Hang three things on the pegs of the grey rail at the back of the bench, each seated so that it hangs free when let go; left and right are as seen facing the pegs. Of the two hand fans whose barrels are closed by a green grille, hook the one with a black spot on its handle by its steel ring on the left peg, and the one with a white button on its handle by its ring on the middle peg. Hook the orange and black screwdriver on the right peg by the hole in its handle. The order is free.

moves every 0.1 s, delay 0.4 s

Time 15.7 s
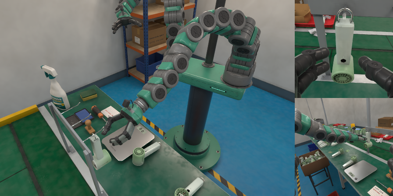C538 R473586518518507402402511483126t500425646i512574647m488574647e505545612 L467636366433539438433502574041t500530645i512471646m488472647e545574448

L528507521506510477500
L529509520504516474500
L525509518499525471500
L522509515495533470500
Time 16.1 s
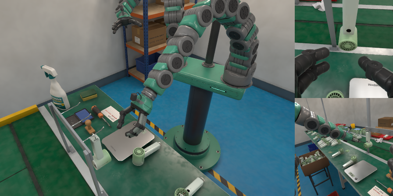C538 R473586518518507402402511483126t500425646i512574647m488574647e505545612 L481638376446564446434507574041t500530645i512471646m488472647e554553449

L520509513494538471500
L518509511494541473500
L518510511495543475500
L517511510496543478500
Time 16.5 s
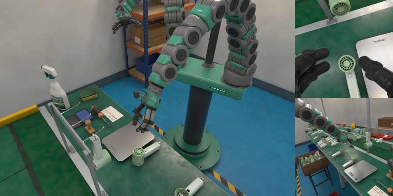C538 R473586518518507402402511483126t500425646i512574647m488574647e505545612 L491642384458581459463526589041t500530645i512471646m488472647e561547443

L516512509493544482500
L516513509490545485500
L515514509488545487500
L514514507487545488500
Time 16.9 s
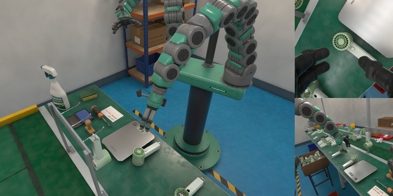C538 R473586518518507402402511483126t500425646i512574647m488574647e505545612 L501648390471592475541535584041t500530645i512471646m488472647e568549433

L512515507488545488500
L510516507488546489500
L508516505488546489500
L508516503488544489500
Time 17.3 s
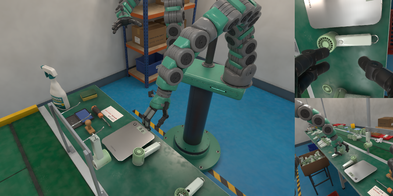C538 R473586518518507402402511483126t500425646i512574647m488574647e505545612 L507654394474594477589533531041t500530645i512471646m488472647e572551432

L506516503489541490500
L504517502490537491500
L500519500492529493500
L498519498495519495500
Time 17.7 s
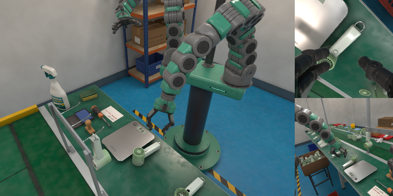C538 R473586518518507402402511483126t500425646i512574647m488574647e505545612 L511660396474594477594519470041t500530645i512471646m488472647e575553430

L499511498497509498500
L500503499499503500500
L500499500
hold
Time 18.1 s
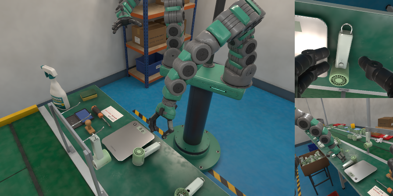C538 R473586518518507402402511483126t500425646i512574647m488574647e505545612 L512669396474594477567500426041t500530645i512471646m488472647e574560427

hold
L499501499
L496508495
L493516492
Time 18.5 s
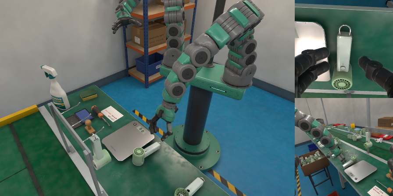C538 R473586518518507402402511483126t500425646i512574647m488574647e505545612 L512669396474594477565500424041t500530645i512471646m488472647e574561427

L492522491
L491524491500499500500
L492523492
L493519493
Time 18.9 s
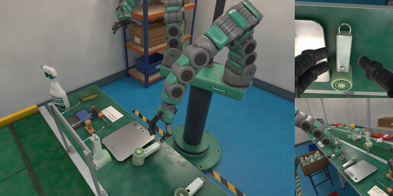C538 R473586518518507402402511483126t500425646i512574647m488574647e505545612 L511672394474594477565500424041t500530645i512471646m488472647e573562426

L496515495
L497511497
L498506499
L499502500
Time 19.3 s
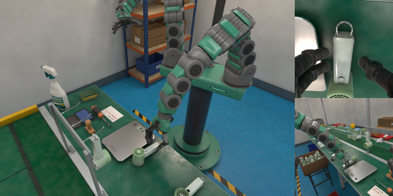C538 R473586518518507402402511483126t500425646i512574647m488574647e505544612 L507682390474594478565500424041t500530645i512471646m488472647e566572423

hold
hold
Lt500495500i500505500m500505500
hold
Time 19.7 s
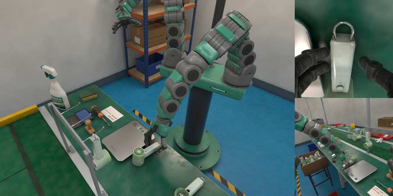C538 R473586518518507402402511483126t500425646i512574647m488574647e505544612 L506685390474594478565500424041t500530645i512472646m488472647e565574423

Lt500495500i500505500m500505500
Lt500495500i500505500m500505500
Lt500495500i500505500m500505500
Lt500495500i500505500m500502500
Lt500490497i500508498m500508498
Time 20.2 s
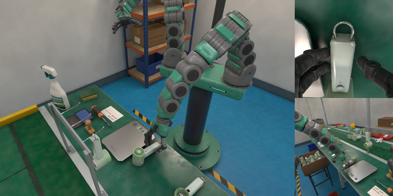C538 R473586518518507402402511483126t500425646i512574647m488574647e505545612 L506685390474594477565500424034t500526645i512475646m488475647e565574423

Lt500479491i500516494m500517494
Lt500471485i500523490m500524490
hold
L500495500t500471486i500524490m500525490
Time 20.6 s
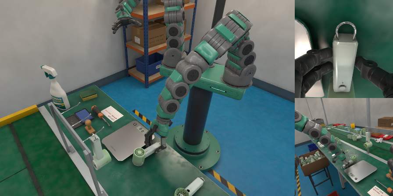C538 R473586518518507402402511483126t500425646i512574647m488574647e505545612 L506685390474594477565500424028t500523646i512478647m488478647e565574423

L500487500
L500479500e510489503
L500473500
L501470500
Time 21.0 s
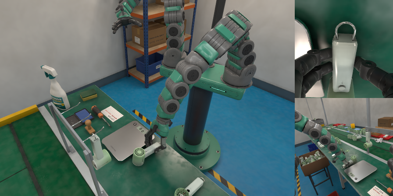C538 R473586518518507402402511483126t500425646i512574647m488574647e505545612 L506685390474594477565500424024t500520645i512479646m488479646e565574423

L499469500
L499477499
L500490499
hold
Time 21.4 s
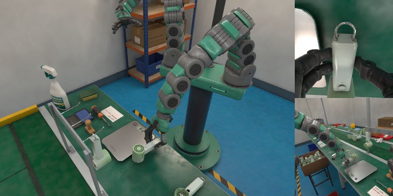C538 R473586518518507402402511483126t500425646i512574647m488574647e505545612 L506676390474594478565500424024t500520645i512479646m488479646e569567424

hold
hold
hold
L499487500501494506500
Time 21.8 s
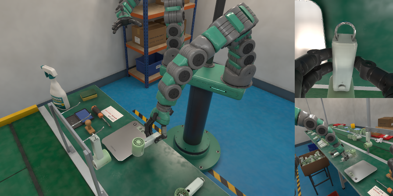C538 R473586518518507402402511483126t500425646i512574647m488574647e505545612 L506668390474594478565500424024t500520645i512479646m488479646e570564426

L497474501503487511500
L494470501507478516500
L491472502511470520500
L488475502515465523500
L487476502517463523500
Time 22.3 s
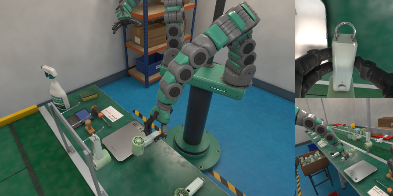C538 R473586518518507402402511483126t500425646i512574647m488574647e505545612 L505663390469592476572507431024t500520645i512479646m488479646e574560426

L485478502518463523500
L483479503520463524500
L481480502521464524500
L479480501522465524500
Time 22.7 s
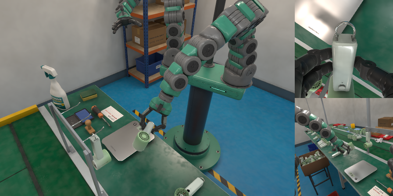C538 R473586518518507402402511483126t500425646i512574647m488574647e505545612 L500652391455586475588537470024t500520645i512479646m488479646e578555427

L477481501522466525500
L477483501523466525500
L477485501524467525500
L475486500524468526500
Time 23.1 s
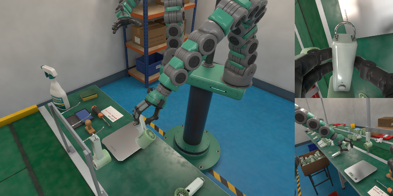C538 R473586518518507402402511483126t500425646i512574647m488574647e505544612 L491642392441575469564566538024t500520645i512479646m488479646e575548434

L476488499524469526500
L475489499524470527500
L475492498524472528500
L473493496522473529500e481515505
